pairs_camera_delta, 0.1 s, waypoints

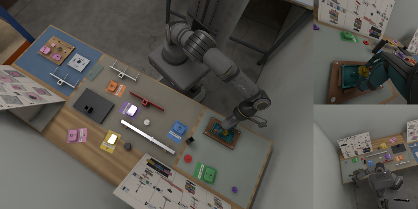R 313 126 797, 11 53 84, -95 31 -8, 18, tips 14 18 91, 14 59 92, 6 37 56. Base. Camera 1640, -2 -32 -95

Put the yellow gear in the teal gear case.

position x=-1 y=+1 z=+1 rotation rx=+0.3 ry=-1.8 rz=+0.9 grip=-15 thumb thumb_x=+0 thumb_y=+3 thumb_z=-1 index index_x=+1 index_y=-5 index_z=-2 middle middle_x=+0 middle_y=+0 middle_z=+0 | base forward=-1 left=+0 turn_left=+0.0
